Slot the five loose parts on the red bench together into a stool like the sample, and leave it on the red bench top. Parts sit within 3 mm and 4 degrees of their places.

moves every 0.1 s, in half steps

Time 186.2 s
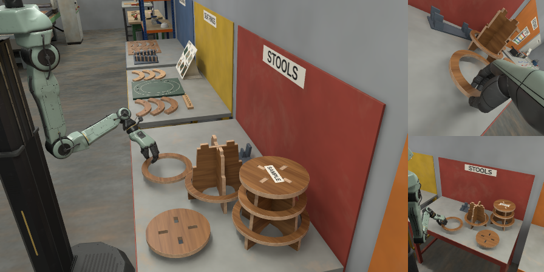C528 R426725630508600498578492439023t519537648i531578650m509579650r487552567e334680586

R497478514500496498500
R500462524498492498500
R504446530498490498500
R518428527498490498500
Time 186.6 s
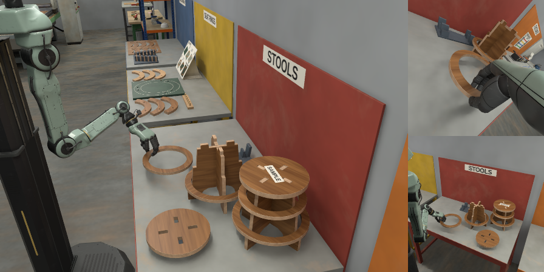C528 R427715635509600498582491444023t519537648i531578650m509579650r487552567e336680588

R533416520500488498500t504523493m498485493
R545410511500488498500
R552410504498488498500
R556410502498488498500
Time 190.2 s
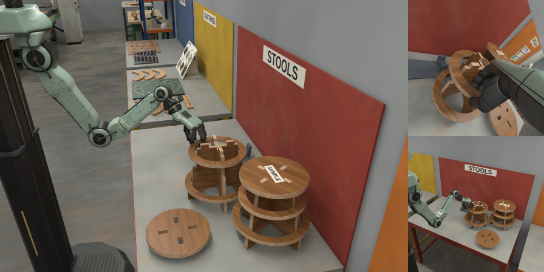C528 R488680587510599496583489445023t519536648i531578650m507579650r487552567e380670594

R500548500
R500536500
R500526500
R498520500500500500500
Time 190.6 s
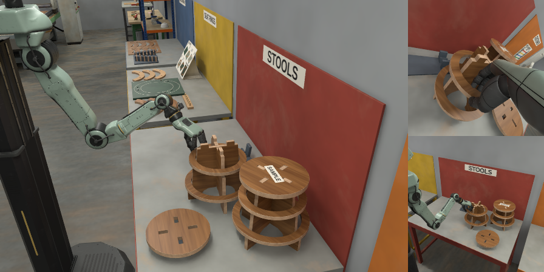C528 R488690587510599496583490445023t519536648i531578650m507579650r487552567e377672593

R498516500
R500516500500500502500
R500514500502500502500
R500512500
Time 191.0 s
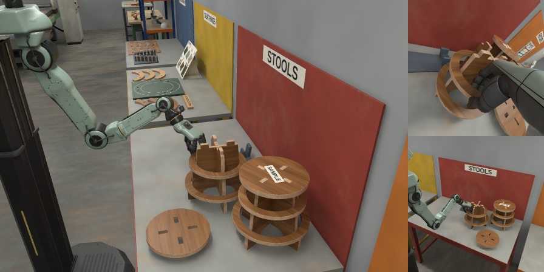C528 R488693587508600498583492445023t519536648i531578650m507578650r487552567e376672593

R500508500500500500500
hold
hold
R500500500500500500500t501512497i499492498m500493497
R500498500t501500500i500499500m500499500
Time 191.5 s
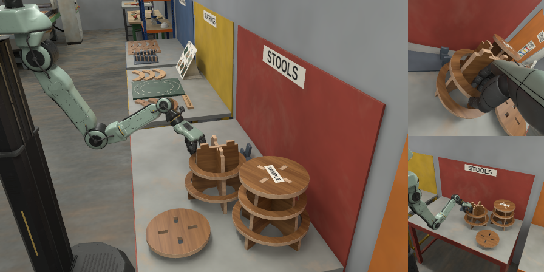C528 R488694587508600498583493445024t519535648i531577650m507578649r487552567e376672593

Rt500499500i500501500m500501500
hold
Rt500500499i500501500m500501500
Ri500501500m500501500
Rt500496500i500505500m500505500r500500501
Rt500493500i500508499m500506499r500498505
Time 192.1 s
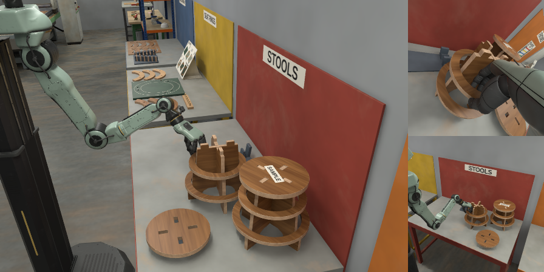C528 R488694587508600498583492445030t519532648i531581651m507582650r487552567e376672593

Rt500494501i500505500m501504500r500499506
Rm501501500r500499506
Rt500500501i500499500r500499506
Rr500498505
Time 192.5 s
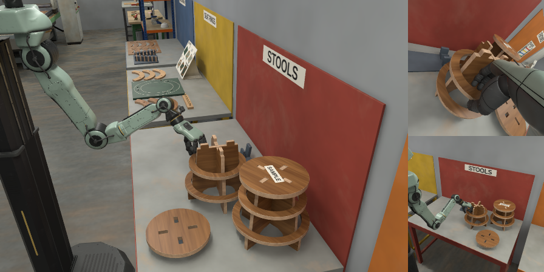C528 R488694587508600498583492445040t519526649i531586650m508586650r487550574e376672593

R498496500r500498504
R498484500r500499503
R496472502
R481468513
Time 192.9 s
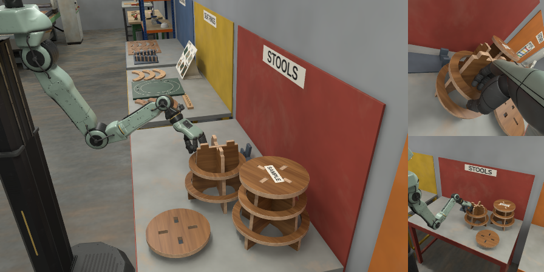C528 R487691587508600498583492445039t519527649i531585650m508585650r487548580e377672593

R462468525t500501499i500499500m500499500
R450474528498496502500m500498500
R450480524496492504500t500501500
R458486505491482509500
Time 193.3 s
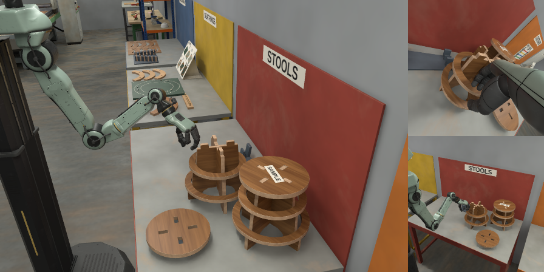C528 R479685592508600497584492446037t519528648i531584650m508584650r487548580e372674595

R471490486487474511500
R478496476485470513500
R480500473485468513500
R478502476485468513500
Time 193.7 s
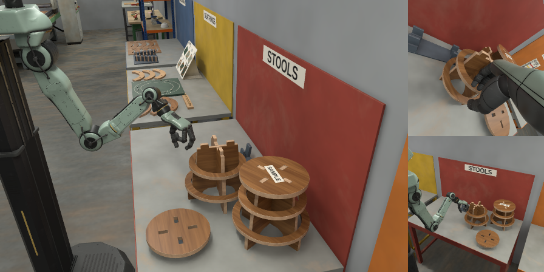C528 R471683588500599486595495468036t519529649i531584650m508584650r487548580e369675593

R478504476483470513500
R478506476483470511500
R480508475485470511500
R480510473485470513500
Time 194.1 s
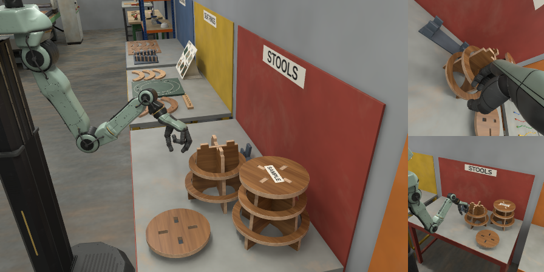C528 R467684583496597475599501489036t519529649i531584650m508584650r487548580e367675591

R480510473483470513500
R480512475483470511500
R480512475485470511500
R482512475485470513500
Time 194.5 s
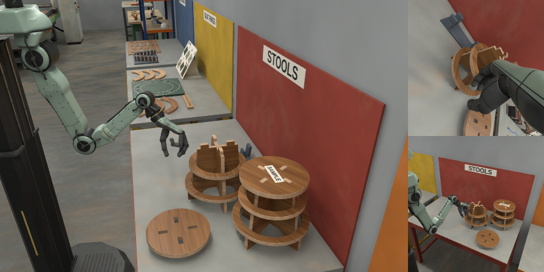C528 R462687575495592460598512515036t519529649i531584650m508584650r487548580e364676589

R482514473483470513500
R482516473483468513500
R484516475485470513500
R484516475485470513500
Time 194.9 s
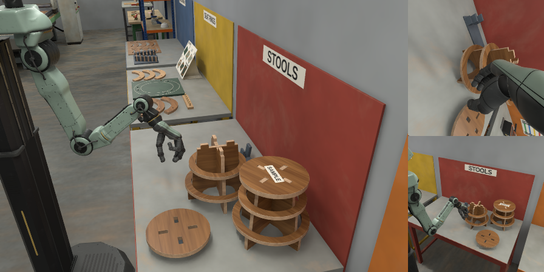C528 R458690569497585448590525536036t519529649i531584650m508583650r487548580e362677588

R484518473483470511500
R486518473483470511500
R488518475483470513500
R488520473485470513500
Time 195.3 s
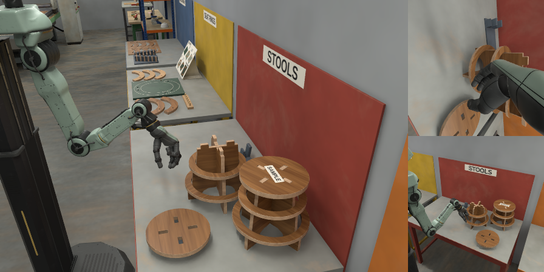C528 R455694563503578437576539552036t519529649i531584650m508583650r487548580e359678587

R488520473485470513500
R488520473483470513500
R488522473483470511500
R488522473483470511500
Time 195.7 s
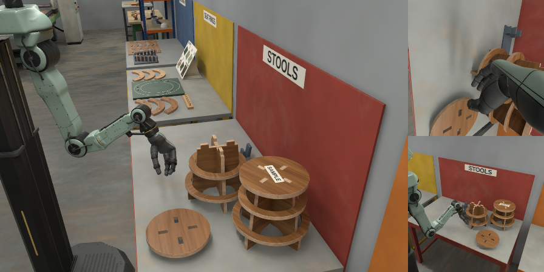C528 R452698556512570430558552562036t519529649i531584650m508583650r487548580e356678586

R488520473483470513500
R488520473485470513500
R488520473485470513500
R486520473483470511500
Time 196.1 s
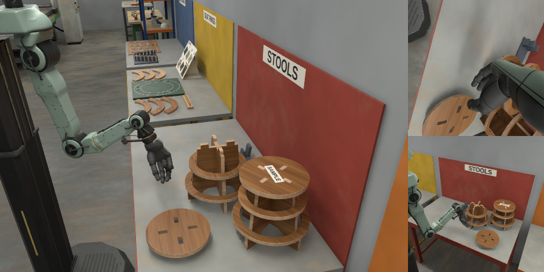C528 R450702551521564426540564566036t519529649i531584650m508583650r487548580e353679586

R486520471483470511500
R488520471483470513500
R488520471483470513500
R488520473485470513500
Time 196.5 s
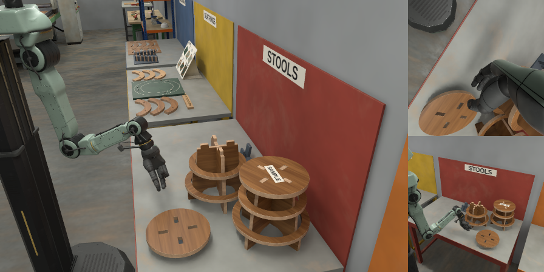C528 R448706544533557425517575564036t519529649i531584650m508583650r487548580e350679586

R488520473485470513500
R486520471483470511500
R486520471483470511500
R486520471483470513500
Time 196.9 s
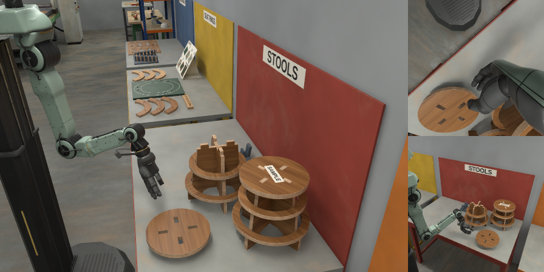C528 R445711537547551428492584554036t519529649i531584650m508583650r487548580e346680586

R488520471485470513500
R490518473487472511500
R490514475487476509500
R491512481489480509500
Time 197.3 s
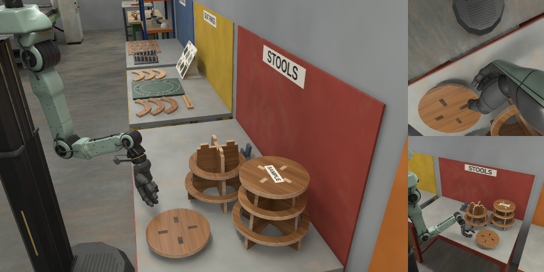C528 R443715531558548434474588541036t519529649i531584650m508583650r487548580e343680587

R493510484490484507500
R495508488492490505500
R495506492496494502500
R498502496498496502500
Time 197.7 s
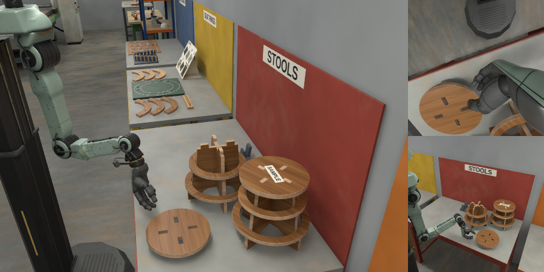C528 R442717528562547437467588533036t519529649i531584650m508583650r487548580e341680587

hold
hold
hold
R506512498
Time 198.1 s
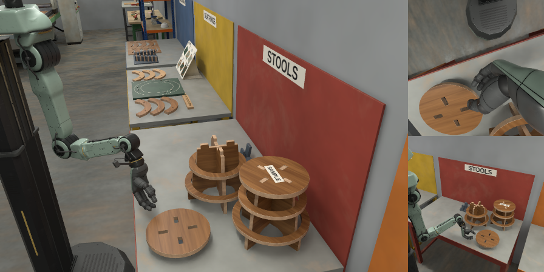C528 R442717528563547438466588533036t519529649i531584650m508583650r487548580e342680587

R510528495500502498500
R508538493
R508542493
R511538489
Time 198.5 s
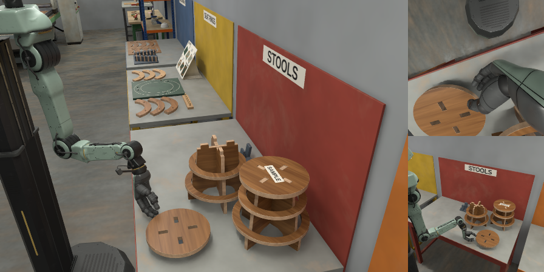C528 R445726527562546437468589533036t519529649i531584650m508583650r487548580e342680587

R515530485
R519518481
R523504478
R524500476
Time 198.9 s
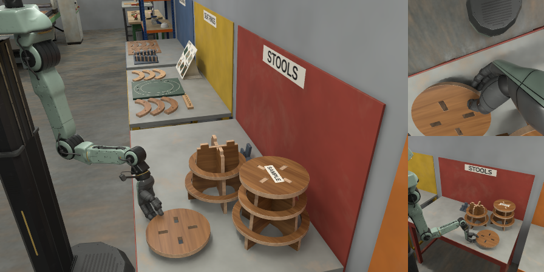C528 R449729522562546437468589533036t519529649i531584650m508583650r487548580e347679585

R524500476t500502500i500498500m500499500
R521498480t500506500i500495500m500495500
R517498485i500495500
R509500491t500505500i500495500m500495500
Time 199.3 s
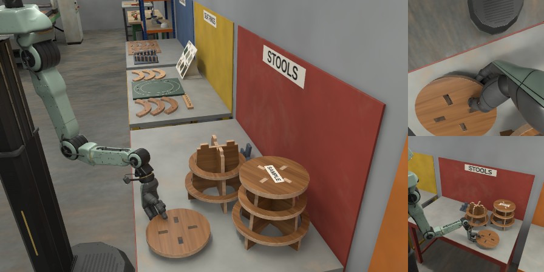C528 R453729518562546437467589533026t519534649i531579650m508579650r487548580e352679582

Rt500505500i500495500m500495500
Rt500505500i500495500m500495500
Rt500505500i500500499m500501500
Rt500501499i500498499m500499499
Rt501511496i499493498m500494497r500500498
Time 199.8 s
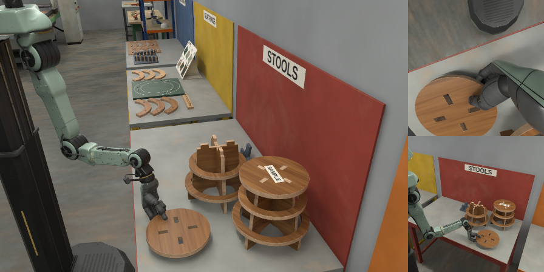C528 R453729518562546437468589533020t520538649i531578650m508578650r487548580e353679582

Rt502519493i498487497m499488496r500500496
Rt503526491i498485496m499486495
Rr500500496
Rr500500497
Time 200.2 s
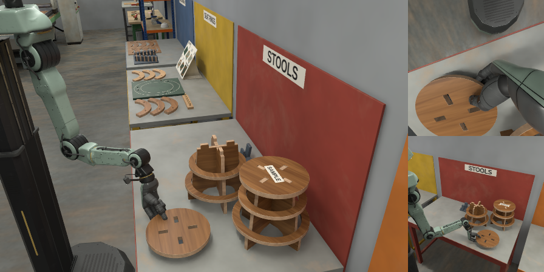C528 R453729518563546437468589533016t520540648i531574650m508574649r487548576e353679582

Rr500500497
R500500500502500502500r500501497
hold
Rr500501497
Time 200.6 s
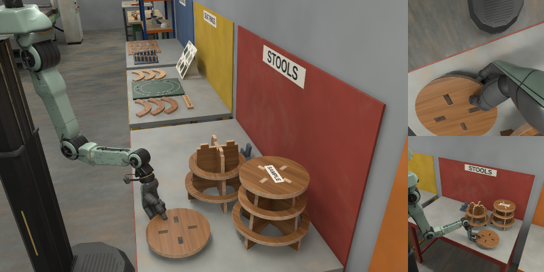C528 R453729518562546437468589533016t520540648i531574650m508574649r487549572e353679582

hold
R500500500498500498500r500501497
R500498500494500494500
R498496502489500491500
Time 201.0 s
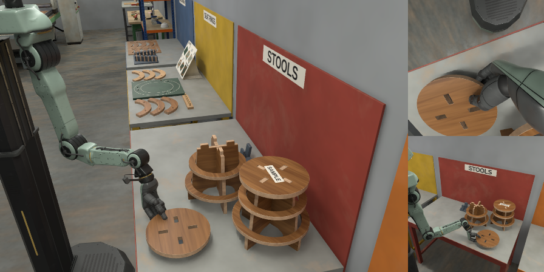C528 R453728517564542435471591530015t520540648i531574650m508574649r487550568e351679582

R498494502487498487500r500502499
R498494502483498483500
R498492500480500479500
R498490500478500479500
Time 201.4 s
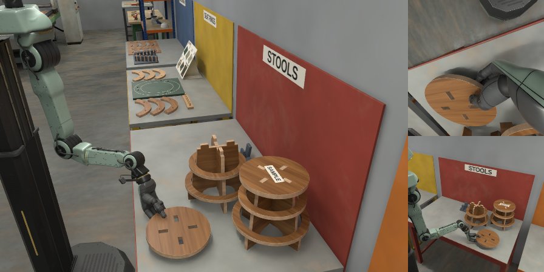C528 R453727517568524431483597517013t520541648i531573650m508573649r487552567e344680586

R498490502478500479500
R498488502478500477500
R498486500478498477500
R498486502478498477500
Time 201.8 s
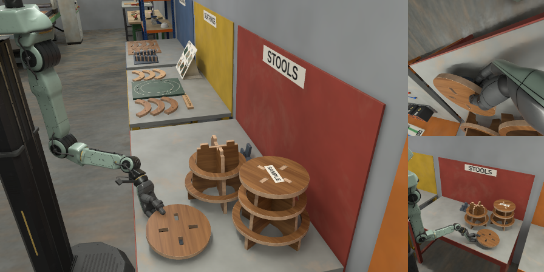C528 R453723517571501429499600500013t520541648i531573649m508573648r487552567e337680589

R498484502478500477500
R498480500478500477500t501525490m499491496
R500476500480500477500
R502476502483500481500
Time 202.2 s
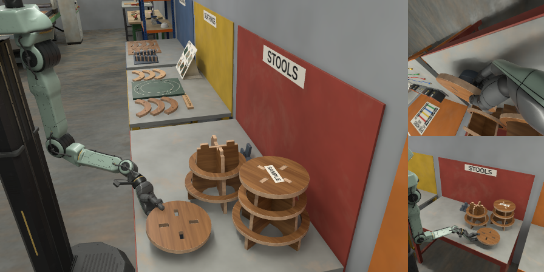C528 R453718518569481430514598486014t519541648i531573649m507574648r487552567e333680590

R500482500485498485500
R500484498487498487500
R500488498489500491500
R498492500
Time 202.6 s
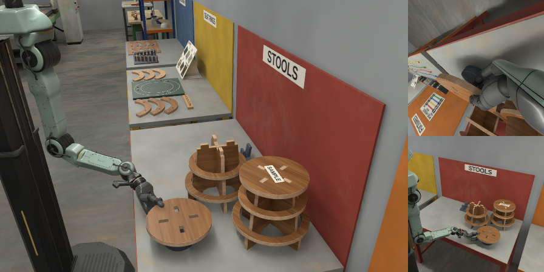C528 R453716518568472433520596480014t519541648i531573649m507574648r487552567e333680590

hold
R500494500496500496500
R500494498496500494500
hold
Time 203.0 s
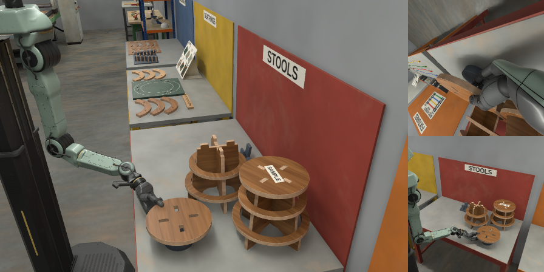C528 R453716518568470433521596479014t519541648i531573649m507574648r487552567e333680590

hold
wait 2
R498494500
R498492500
hold
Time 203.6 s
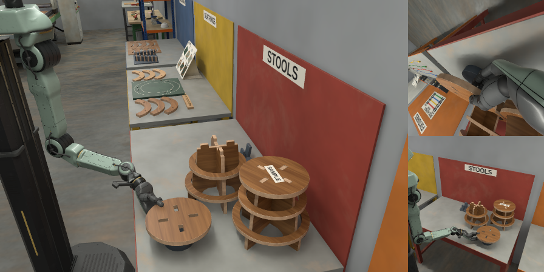C528 R453716518568470433521596479014t519541648i531573649m507574648r487552567e332680590

R500494498496500496500
hold
R500494500
R500488502
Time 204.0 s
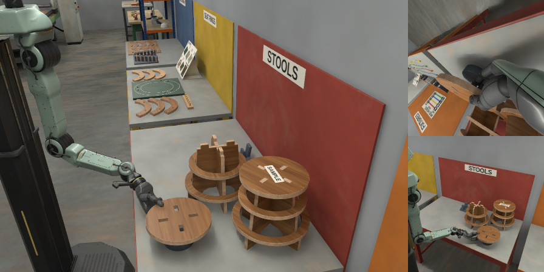C528 R453715518568470433521595478014t519541648i531573649m507574648r487552567e332680590

R500478506
R503462512498502496500
R507444520m500490497
R512426527498504496500
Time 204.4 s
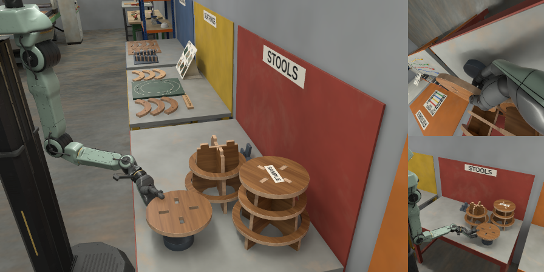C528 R454708520567470432521595479014t519541648i531573649m508574648r487552567e331680590

R514410533
R517402537496504496500
R519400543
R522402551496502494500
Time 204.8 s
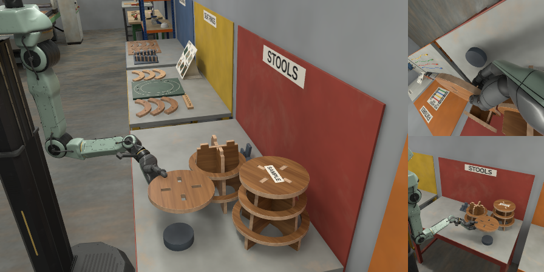C528 R458686531565471430520596479014t519541648i531573649m508574648r487552567e332680589

R526406556496504494500
R529410562
R533414566
R535422572
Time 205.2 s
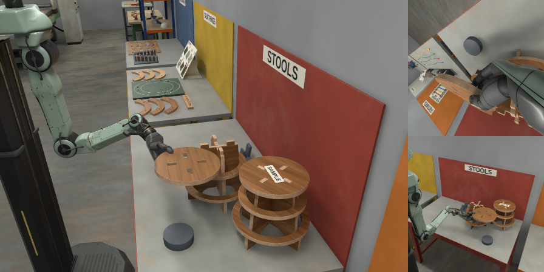C528 R465667545564470429520595478014t519541648i531573649m508574648r487552567e342680589

R538432579
R542452587498500494500
R547472593
R551492593
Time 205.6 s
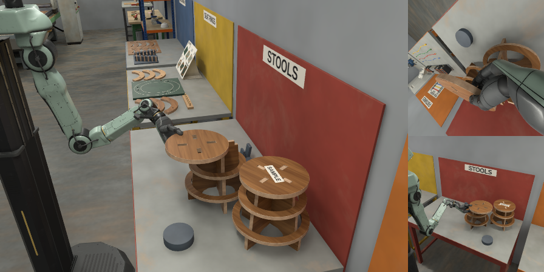C528 R473659562564470429521595479014t519541648i531573649m508574648r487552567e356678594

R555508590
R556518582498498496500
R555520570
R548518557
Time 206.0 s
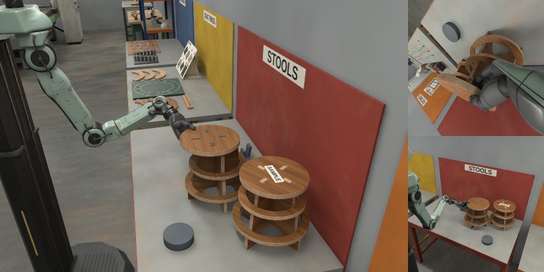C528 R487664582564469429522595478014t519541648i531573649m508574648r487552567e369674601

R539516545
R529510534
R520506525498496496500
R511502513
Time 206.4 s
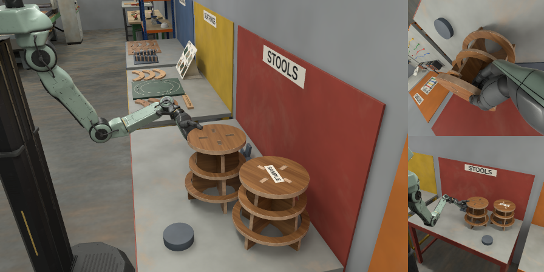C528 R493667589564469430523595479014t519541648i531573649m508574648r487552567e375671605

hold
R500496500m500491498
hold
hold
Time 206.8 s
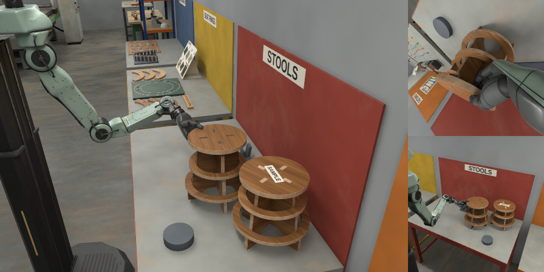C528 R494667589565469430523595479014t519541648i531573649m509575649r487552567e376671606

hold
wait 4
R498498500
hold
hold
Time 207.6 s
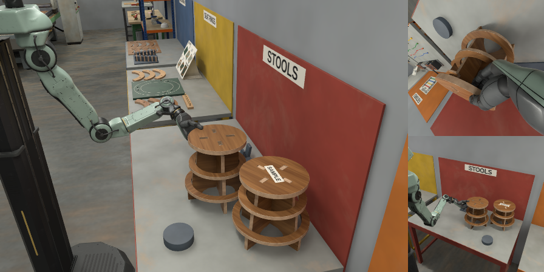C528 R494667589565469430523595479014t519541648i531573649m509575649r487552567e376671606

R500498498
hold
hold
R498502500498498496500
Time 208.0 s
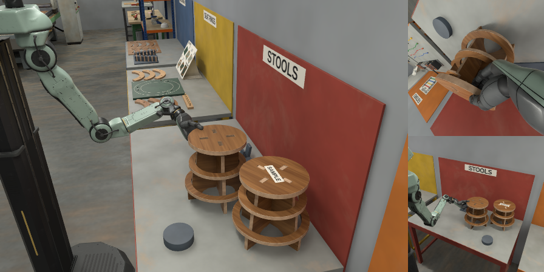C528 R494667589565469430523595479014t519541648i531573649m509575649r487552567e376671606

R498508500500496494500
R498510500t503525490m499490497
R498506500
R500504500
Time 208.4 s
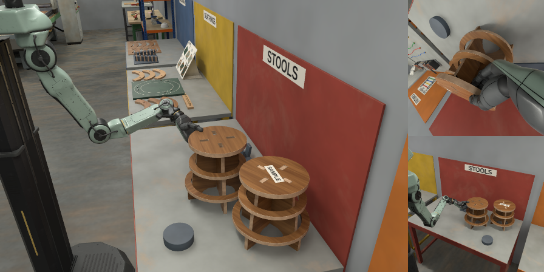C528 R494670589565469431525595480014t519541648i531574650m508575649r487552567e374671605

R502502500
hold
R498498500
R496498500
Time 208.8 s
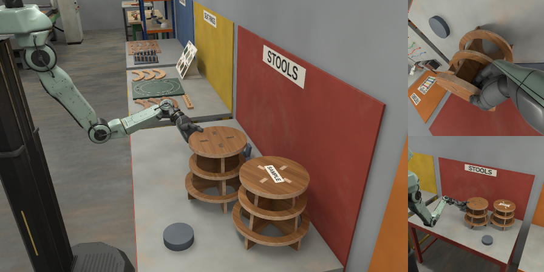C528 R494670589565469431525595480014t519541648i531574650m508575649r487552567e374671605

R496498500
R496498498
hold
R498496496
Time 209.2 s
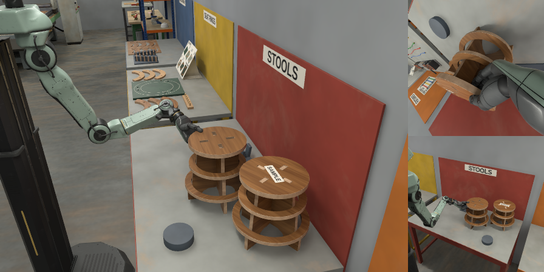C528 R493671589566469431525595480014t519541648i531574650m508575649r487552567e374672605

R500496496
hold
R502498498
hold
R502498500
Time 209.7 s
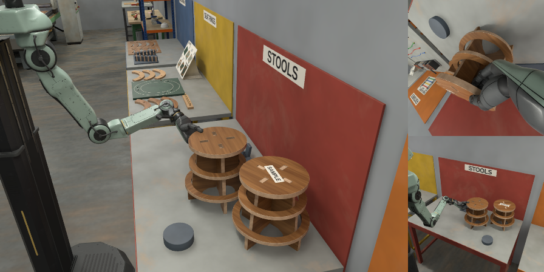C528 R494671589566469431525595480014t519541648i531574650m508575649r487552567e374672605

R500500500
R498500498
R498500498
hold
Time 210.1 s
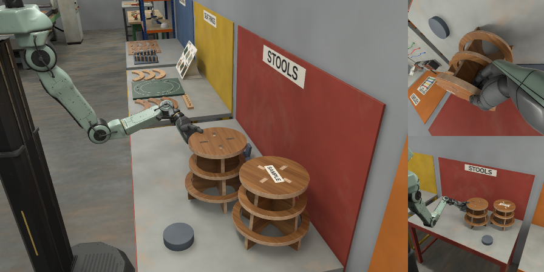C528 R494672589566469431525595480014t519541648i531574650m508575649r487552567e374672605

hold
hold
R498504498
R498510498
R500512500
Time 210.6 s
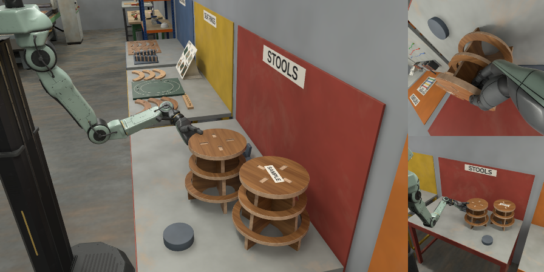C528 R494674589565469431525595480014t519541648i531574650m508575649r487552567e374672605

R500510500
R500506498
Rt504526490
hold
